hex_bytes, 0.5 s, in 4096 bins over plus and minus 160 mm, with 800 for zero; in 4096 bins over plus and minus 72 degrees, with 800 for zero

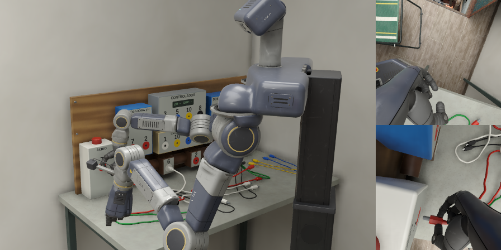R -319 649 1677, -72 68 -11, 64 72 25, 2, tips 15 35 106, 19 59 108, 7 46 62, -11 44 56, -22 42 51. L -236 639 1320, -23 60 76, 9 -77 63, 13, tips 17 -27 106, 17 -67 108, 6 -43 74, -10 -40 66, -22 -39 59. Base. Camera 769, 0 26 97, 100 -1 0

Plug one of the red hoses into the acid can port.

8627E38227FB7F4819FFF8038207EC8057DD7EE800800800800800800800800800800800800800800800DCF800800800800800800800800800800800800800800800800800800
